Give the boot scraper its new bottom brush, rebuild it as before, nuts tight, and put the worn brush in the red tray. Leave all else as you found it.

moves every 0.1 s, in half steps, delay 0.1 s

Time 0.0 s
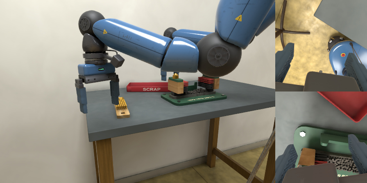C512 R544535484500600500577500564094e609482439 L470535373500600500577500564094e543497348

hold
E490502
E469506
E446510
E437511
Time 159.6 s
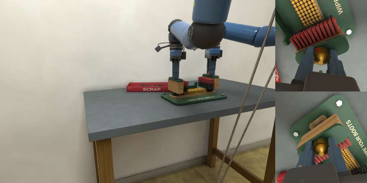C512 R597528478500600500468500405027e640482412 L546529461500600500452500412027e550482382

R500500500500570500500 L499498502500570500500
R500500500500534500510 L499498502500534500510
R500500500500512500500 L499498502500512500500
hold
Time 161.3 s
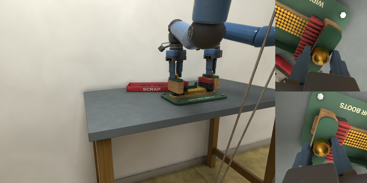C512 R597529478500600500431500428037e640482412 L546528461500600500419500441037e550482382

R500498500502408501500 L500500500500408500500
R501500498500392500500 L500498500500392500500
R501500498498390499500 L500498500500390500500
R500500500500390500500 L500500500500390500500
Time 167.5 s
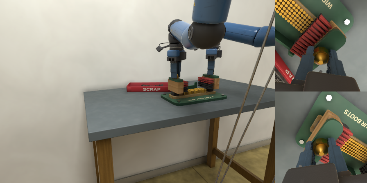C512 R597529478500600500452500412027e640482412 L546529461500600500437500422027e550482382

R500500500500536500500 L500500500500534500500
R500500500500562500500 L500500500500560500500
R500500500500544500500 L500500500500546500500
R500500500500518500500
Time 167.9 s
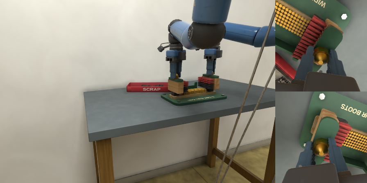C512 R597529478500600500431500428027e640482412 L546529461500600500419500441028e550482382

hold
hold
R500500500500502500500 L501500498500502500500
R500500500500500500500 L501500498500500500500
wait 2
R501500498502500501510 L501500498500500500510
R501500498502500501509 L501500498500500500509
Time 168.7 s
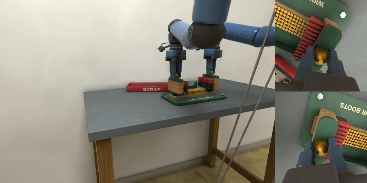C512 R597529478500600500430500428027e641482412 L546529461500600500419500441027e550482382

hold
hold
R500500500 L500500500
hold
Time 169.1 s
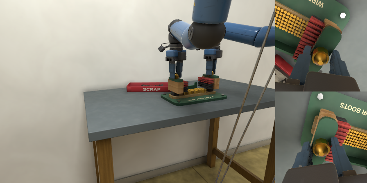C512 R597529477500600500430500428036e641482412 L546529460500600500419500441036e550482382

R500500500500492500500 L499500502500492500500
R500500500500454500500 L500500500500454500500
R500498500500412500500 L500498500500412500500
R500498500500394500500 L500498500500394500500
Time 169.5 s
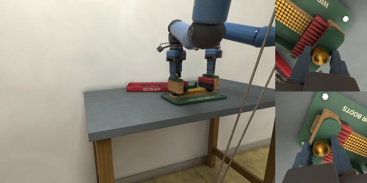C512 R597529478500600500459500409036e641482412 L546529461500600500444500417036e550482382

R500500500500392500500 L500500500500392500500
R500500500500390500500 L500500500500390500500
R500500500500392500500 L501500498500392500500
R500498500500402500500 L500500500500402500500
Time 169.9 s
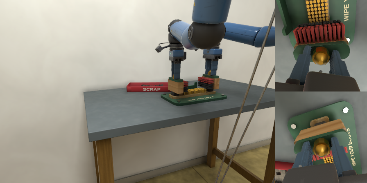C512 R597529478500600500539500408036e641482412 L546529461500600500523500403036e550482382

R501498498500418500500 L500500500500418500500
R500500500500452500500 L500498500500452500500
L501498498500484500500
R500500500500498500500
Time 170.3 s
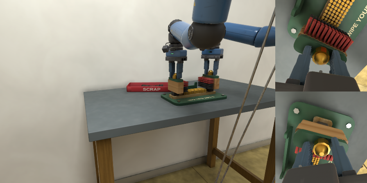C512 R597529478500600500572500430036e641482412 L546529461500600500559500419036e550482381

R500498500500500500479 L500500500500500500479
hold
hold
hold
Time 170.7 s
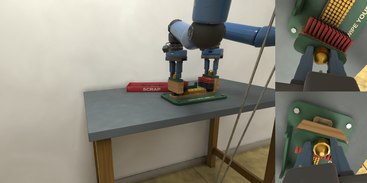C512 R597529478500600500572500430028e641482412 L546529461500600500559500419028e550482382

R500500500
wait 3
R500500500500542500500 L500500500500544500500
R500500500500578500500 L500500500500578500500
R500500500500560500500 L500500500500560500500
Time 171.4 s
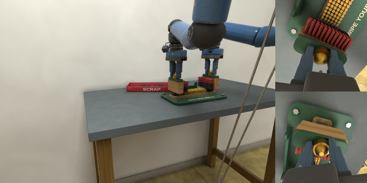C512 R597529478500600500564500423029e641482412 L546529461500600500549500413029e550482382

R500500500500524500500 L500500500500524500500
hold
hold
R500500500500548500500 L500500500500548500500
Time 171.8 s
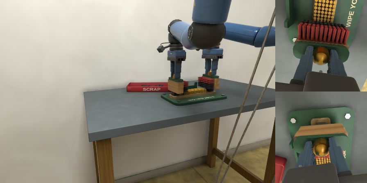C512 R597529478500600500541500409029e641482412 L546529461500600500525500403029e550482382

R500500500500590500500 L500500500500592500500
R500500500500586500500 L500500500500586500500
R500500500500562500500 L500500500500562500500
R500500500500536500500 L500500500500536500500
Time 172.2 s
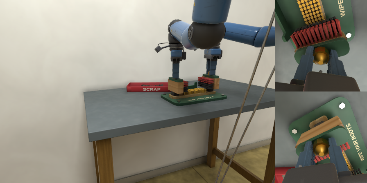C512 R597529478500600500490500401029e641482412 L546529461500600500473500404029e550482382

hold
hold
R500500500500550500500
R500500500500588500500
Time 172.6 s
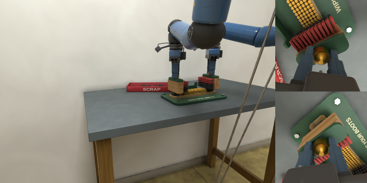C512 R597529478500600500476500403029e641482412 L546529461500600500464500407029e550482382

R500500500500564500500
hold
R500500500500504500500
hold
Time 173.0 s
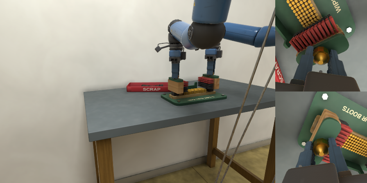C512 R597529478500600500441500419027e641482412 L546529461500600500464500407029e550482382

hold
R500500500500514500500
R500500500500528500500
R500500500500522500500
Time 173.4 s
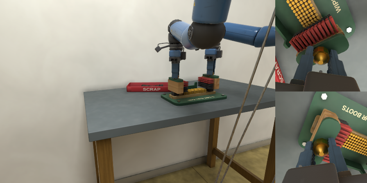C512 R597529478500600500436500423027e641482412 L546529461500600500464500407029e550482382

hold
hold
R501500498500506500510
R501500498500506500509
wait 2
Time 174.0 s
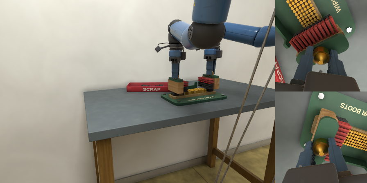C512 R596529478500600500432500426027e641482412 L546529461500600500463500407029e550482382

hold
hold
R500498500500494500500
R500498500500454500500
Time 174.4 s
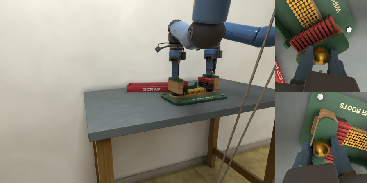C512 R597529477500600500431500428036e641482412 L546529461500600500463500407029e550482382

R500500500500414500500
R500500500500394500500
R500500500500390500500
R500500500500390500500
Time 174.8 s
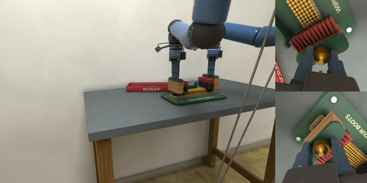C512 R597529477500600500489500401036e641482412 L546529461500600500463500407029e550482382

R500500500500394500500
R500498500500402500500
R500498500500418500500
R500500500500452500500
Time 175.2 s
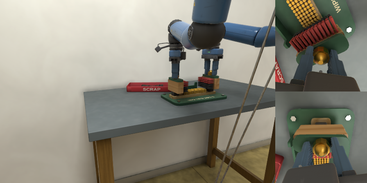C512 R597529478500600500561500421036e641482412 L546529461500600500463500407029e550482382

R500500500500484500500
hold
R500500500500500500479
hold
hold
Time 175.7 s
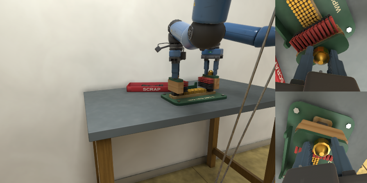C512 R597529478500600500572500431036e641482412 L546529461500600500463500407029e550482382

hold
hold
hold
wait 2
R500498500500548500500
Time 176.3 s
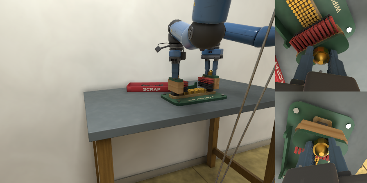C512 R597529478500600500572500431027e641482412 L546529461500600500463500407029e550482382

R500498500500592500500
R500498500500604500500
R502500501500592500500
R502500501500556500500
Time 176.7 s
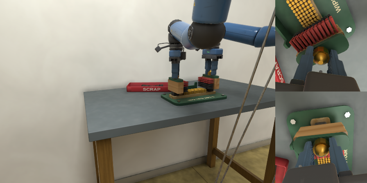C512 R597529478500600500520500402028e641482412 L546529461500600500463500407029e550482382

R500500500500520500500
hold
hold
R500500500500550500500
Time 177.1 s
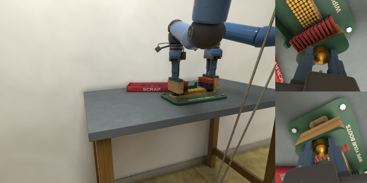C512 R597529478500600500505500400027e641482412 L546529461500600500463500407029e550482382

R500500500500590500500
R500500500500566500500
R500500500500526500500
hold
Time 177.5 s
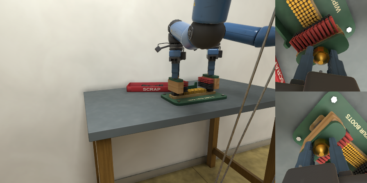C512 R597529478500600500465500406029e641482412 L546529461500600500463500407029e550482382

hold
R500500500500502500514 L501500498500502500514
hold
hold
hold
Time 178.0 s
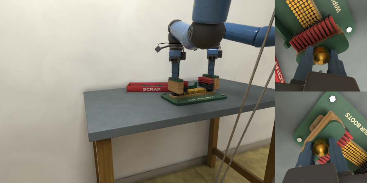C512 R597529478500600500463500407034e641482412 L546529461500600500463500407031e550482382

hold
hold
R500496500 L500496500
R500486500 L500484500
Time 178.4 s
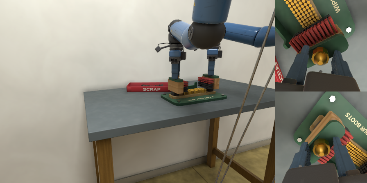C512 R597529478500600500463500407043e641482412 L546529460500600500462500407043e550482382

R502472501 L500470500
R506456502500498500500 L494454498500498500500
R516448503500494500540 L483444494500492500540
R540460512500484500540 L460456488500484500540
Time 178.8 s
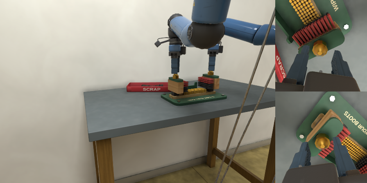C512 R598520478500600500465500406043e640482413 L544519460500600500465500406043e549482383

R565480521500474500540 L439476481500476500540
R578494525498470499540 L424492475500470500540
R582498527501468498540 L419498471499468502540
R580500526501468498529 L419500471499468502532
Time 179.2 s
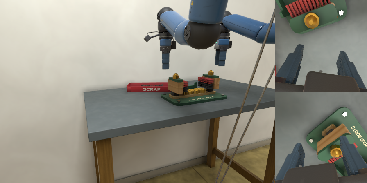C512 R614517484500600500486500401080e644483413 L528516455500600500485500401077e546482381

R576500525500470500500 L425500473500470500500
R557500518500478500500 L443500482500478500500
R536500513501486498500 L464500487499486502500
R517500506 L483500494
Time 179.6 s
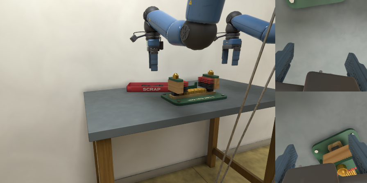C512 R627517488500600500503500400094e647483414 L516516450500600500503500400094e543482379

hold
hold
hold
hold
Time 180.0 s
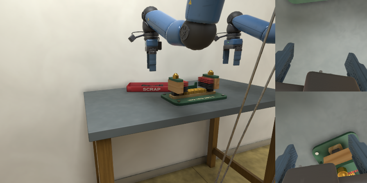C512 R628517488500600500504500400094e647483414 L515516450500600500503500400094e543482379

hold
hold
hold
hold
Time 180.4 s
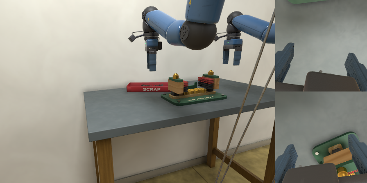C512 R628517488500600500504500400094e647483414 L515516450500600500503500400094e543482379

done
